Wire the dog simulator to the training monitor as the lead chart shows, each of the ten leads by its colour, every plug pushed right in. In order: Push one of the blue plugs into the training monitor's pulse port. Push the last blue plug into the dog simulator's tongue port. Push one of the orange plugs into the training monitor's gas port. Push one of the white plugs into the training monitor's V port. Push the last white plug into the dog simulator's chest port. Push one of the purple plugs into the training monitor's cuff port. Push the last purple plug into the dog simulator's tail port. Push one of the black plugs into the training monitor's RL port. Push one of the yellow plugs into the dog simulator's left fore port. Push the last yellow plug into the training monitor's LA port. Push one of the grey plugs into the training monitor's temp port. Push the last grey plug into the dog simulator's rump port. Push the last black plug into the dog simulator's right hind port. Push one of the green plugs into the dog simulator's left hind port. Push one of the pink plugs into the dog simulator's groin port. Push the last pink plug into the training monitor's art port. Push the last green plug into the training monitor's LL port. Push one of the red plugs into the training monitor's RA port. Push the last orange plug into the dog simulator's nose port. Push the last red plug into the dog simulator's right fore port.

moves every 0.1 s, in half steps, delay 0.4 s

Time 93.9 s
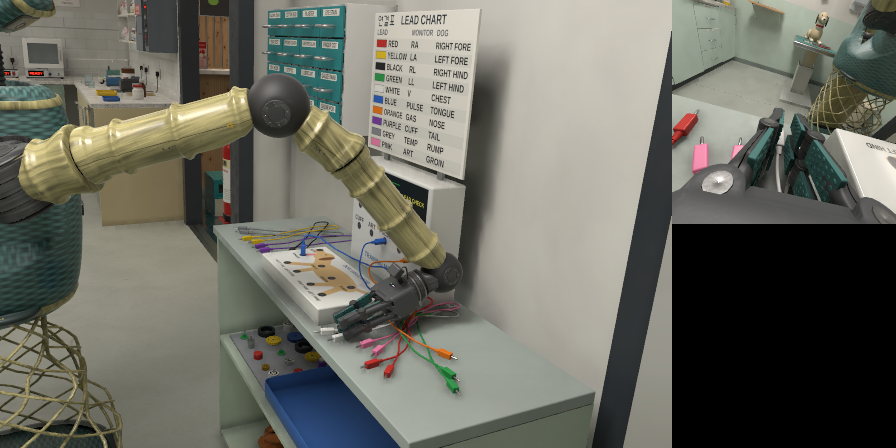C516 R512629526415536461458500591011e476524532

R500480492
R500462482502504500500
R498448480506518498500
R498444484510532498500
R500450494512542498500
R500462506512546498500
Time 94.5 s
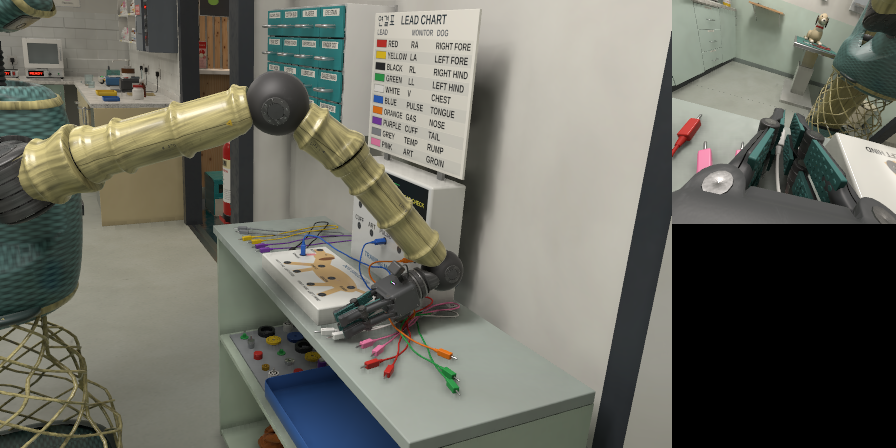C516 R512625524415536462459500591011e475521530

R500470516510550500500
R500474520508550500500e485492436
R500478524508552500500e483490436
R498480526508552502500
R498478528506550504500
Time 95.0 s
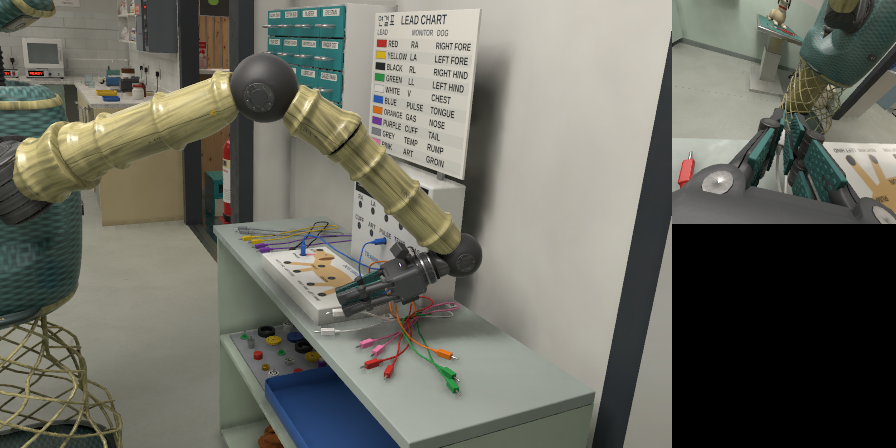C516 R512613524408540500496491600011e471515514

R496476526506550504500
R494474522504552506500
R494470516504552508500
R492468510504550508500
R490466506504550510500
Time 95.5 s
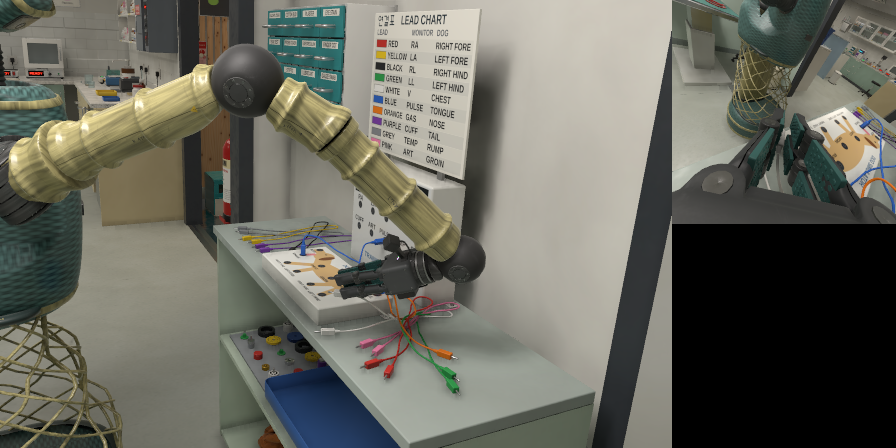C516 R512608530416538540538486592011e466511502

R492464504502550512500
R498464506502550514500
R504470514502548514500
R510476522502548514500
R514482526504548516500
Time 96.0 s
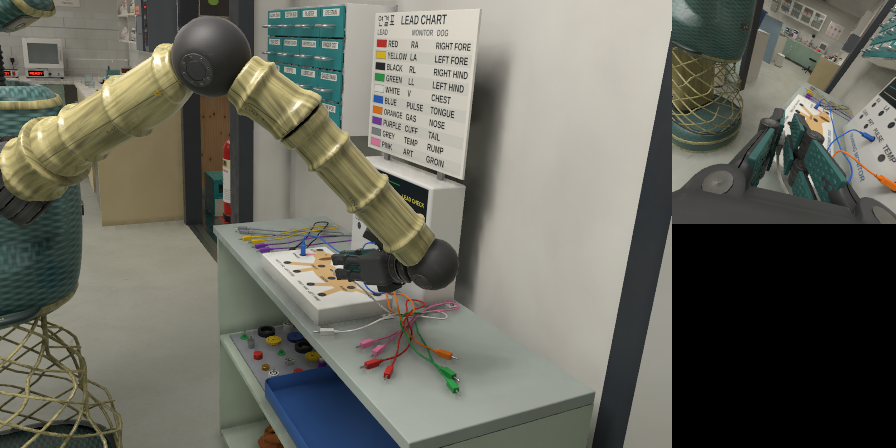C516 R509599533445529579580490559011e452500483

R514486526504546518500
R516488526502548518500e468470491
R518488528502548518500e468468495
R516488530504546520500e470472494
R516490530504546520500e472474494
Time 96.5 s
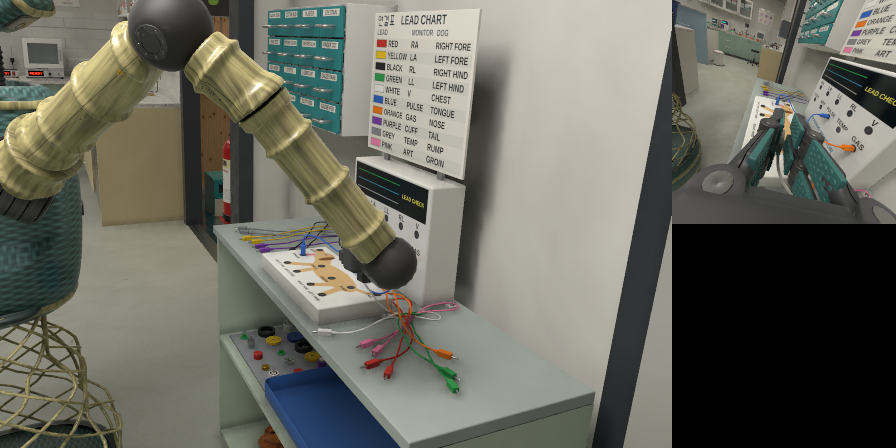C516 R512593539482521596598503518011e442492475

R518494528504546522500e472476494
R518494530506546522500e476476500
R518494530506544522500e488466532
R518494530506544524500e491462544
R517494532506544524500e488470530
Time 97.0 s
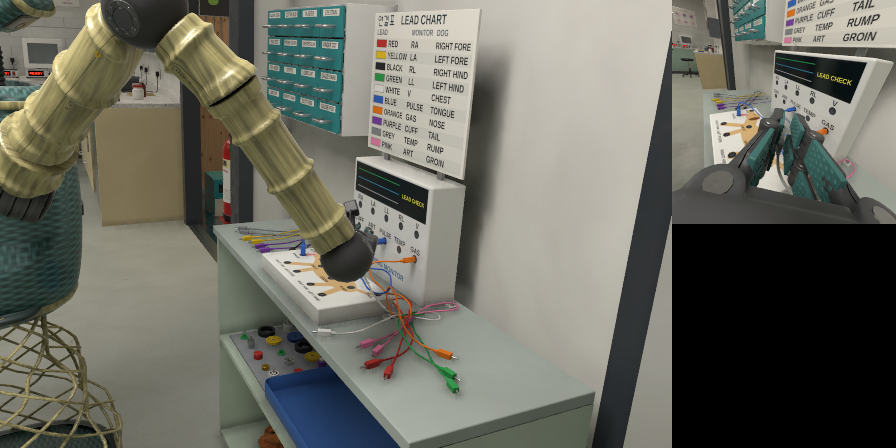C516 R517590546517518597596520479011e435486473

R518494530508544524500e488478518
R520498526510544524500e492480524
R524498530510544524500e497476538
R528500532508542524500e507474556
R531504534508538522500e515476570
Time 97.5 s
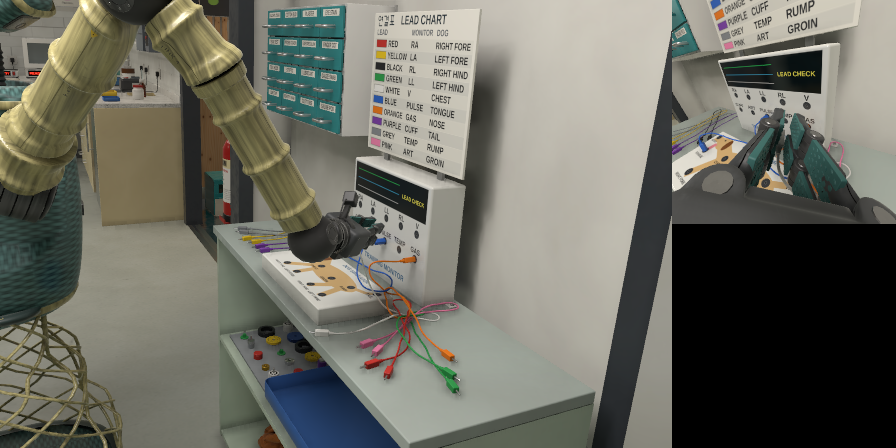C516 R523589554554520582569545443011e430477480

R537512533506524514500e525494562
R542516527502512506500
R538510521
R528502516
R518498510500500500500
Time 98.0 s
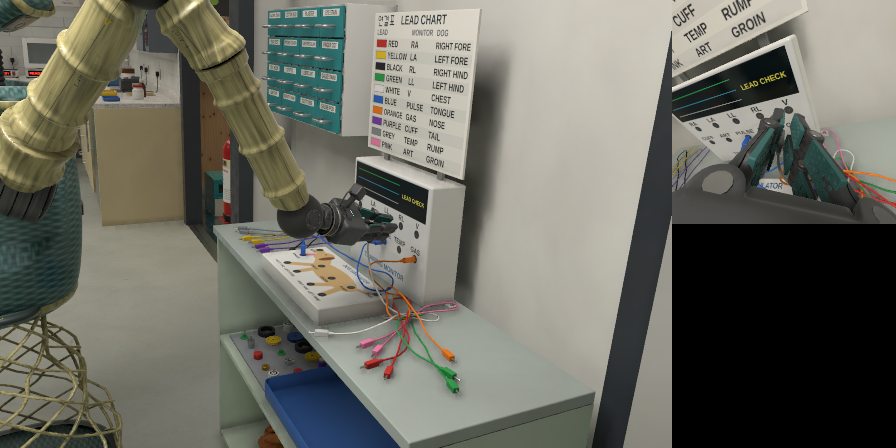C516 R531590563574528561536561429011e433472493

R510500506
R504500504
hold
hold
R500498502
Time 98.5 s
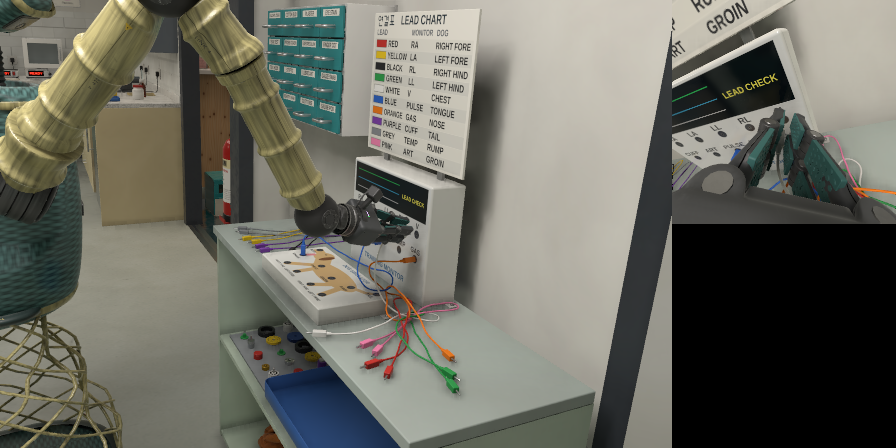C516 R539591566575528560534561429011e438475498

hold
hold
hold
hold
R502498502500502502500
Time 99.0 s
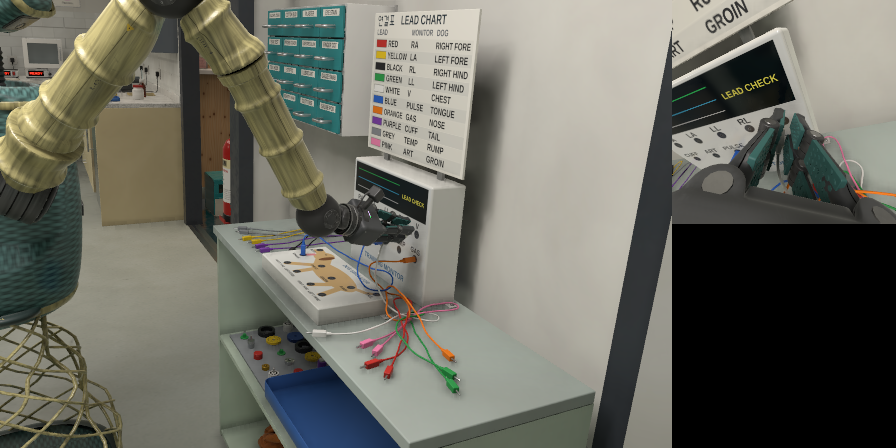C516 R539591566575528560534561429011e438475498

R504498504498506504500
R504500504498506506500
R504500506498506506500
R504498502
R504498502498502500500
R506498504
R506500504
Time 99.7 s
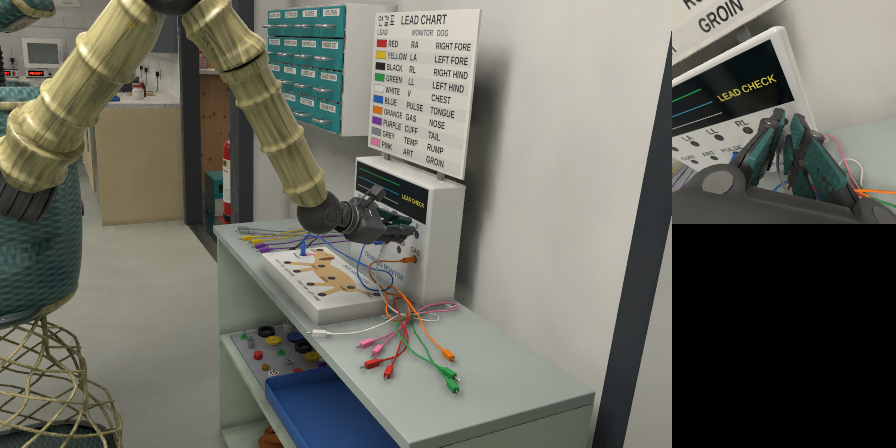C516 R540591567576531557530561427011e438473501

R504500502
R502500502
R504500504
R504500504
R504498504
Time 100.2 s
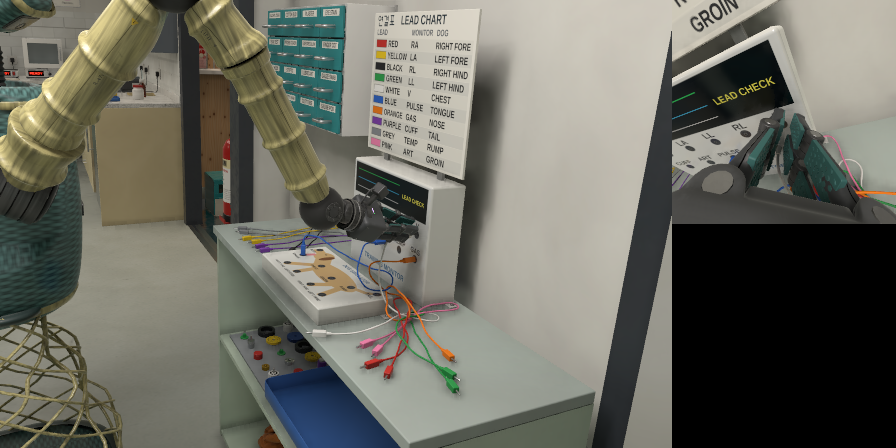C516 R541591568577532555528561426011e438473504

R506498504
hold
hold
R504500504
R508500506
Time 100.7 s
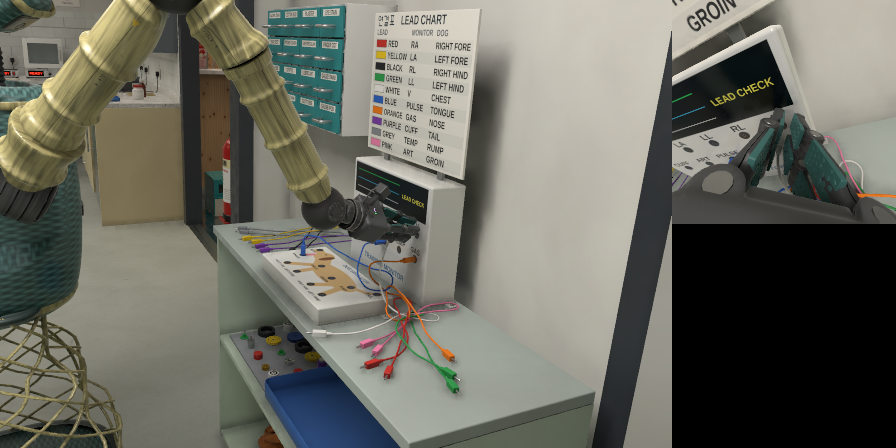C516 R542592568577533555528561426011e438473504

R510500506
R512498508
R514498508
R516500510
R520500510
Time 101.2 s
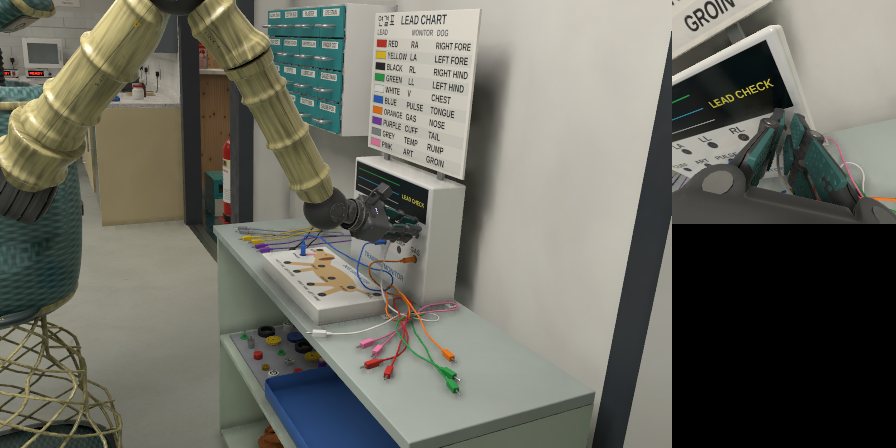C516 R543592568576533556528561426011e439473504

R516500510
R500500502500500500500
R500500502500502498500
hold
hold
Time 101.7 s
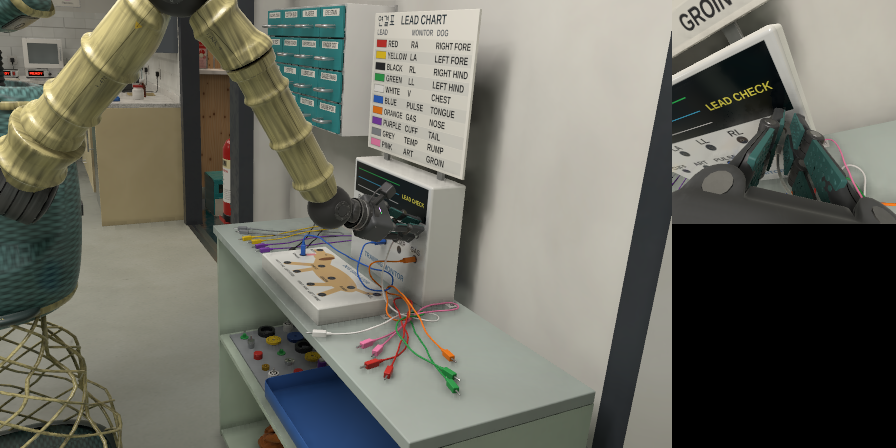C516 R545592569576534556528561426011e440474504

hold
hold
R502498504502500500500
R502498504502500500516
hold
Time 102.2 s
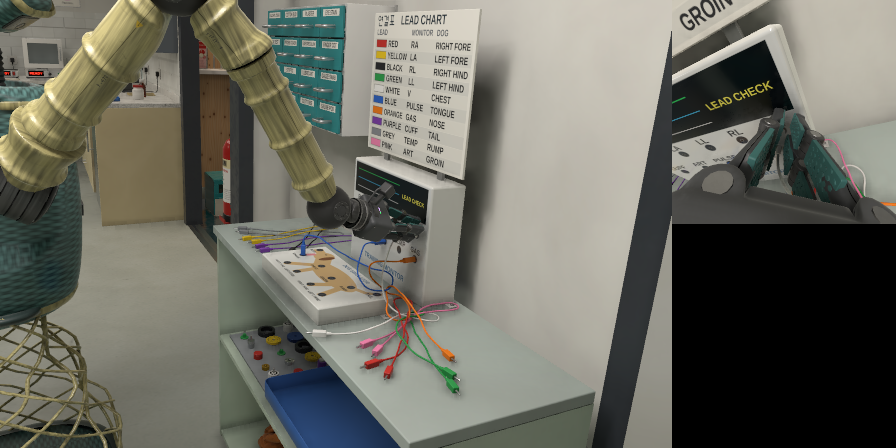C516 R545592569576533555528561425011e440474505

hold
hold
R496498500
R490500496
R486500494
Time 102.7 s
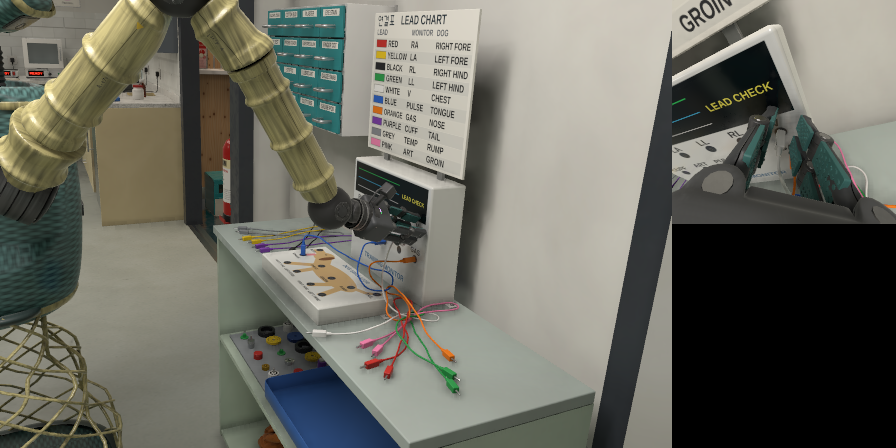C516 R545592570576533556528561426027e440474504

hold
hold
hold
hold
R482490492
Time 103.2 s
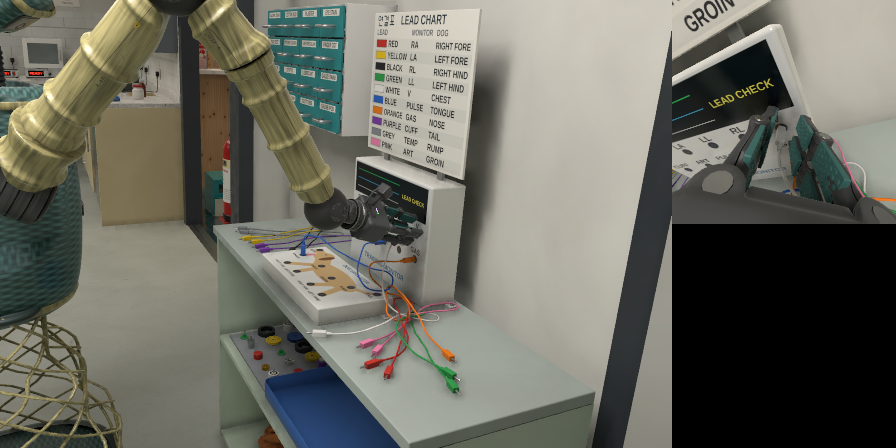C516 R543592569576532556528561426027e439474504

R464482483500498498500
R448476475498490492500
R444478471496480486500
R452484471496468480500
R460490475494460476500e485534406
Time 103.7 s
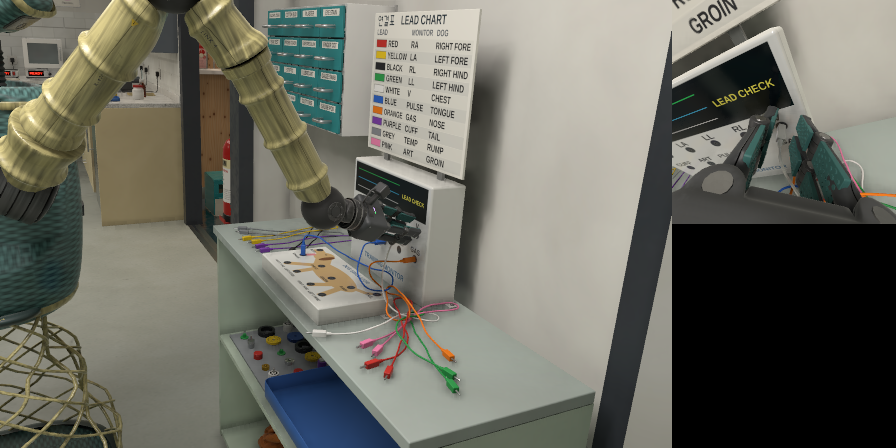C516 R539590567576532556529561426027e436472501

R466494477494458474500e491538422
R466498477496456474500e497536436
R466500477496456474500
R468502475496456474500
R470506476496456476500
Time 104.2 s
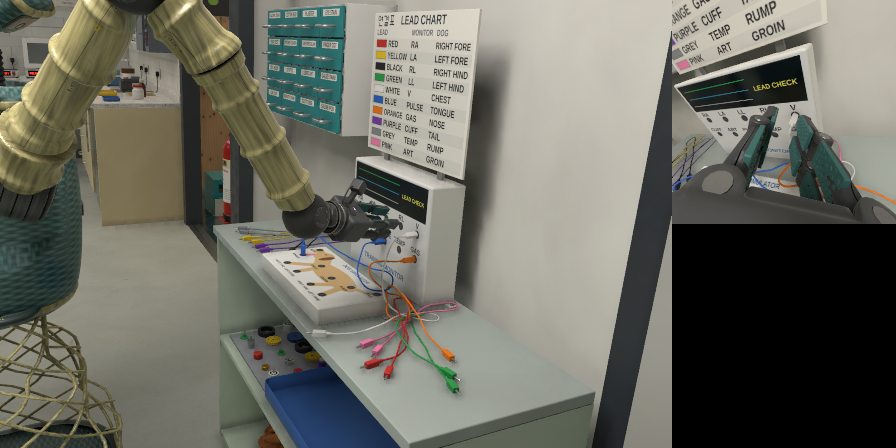C516 R527586560562521576560549437027e429476480

R470510476498454478500
R472512474498454478500e528530498
R478514472498454478500e532530505
R484518470498454478500e538536505
R490520468498452480500
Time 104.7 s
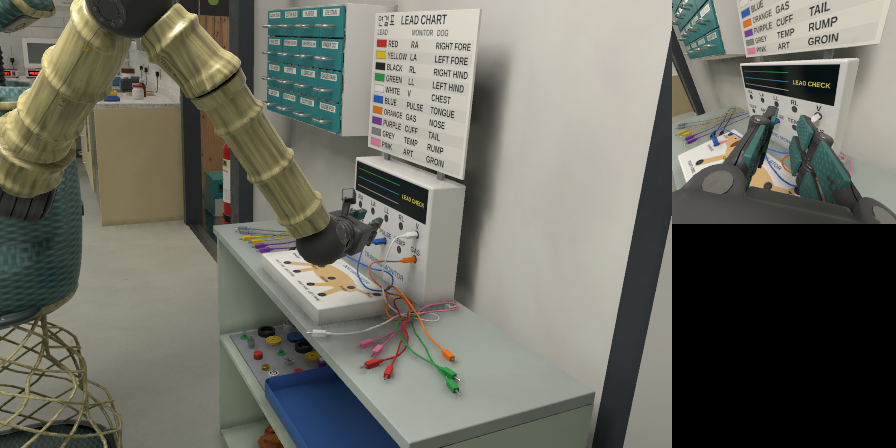C516 R519586553534513593588532463027e430482472

R500524470498452482500
R508526470498452482500
R512528472498452482500
R510528474498452484504
R504528476498452486500
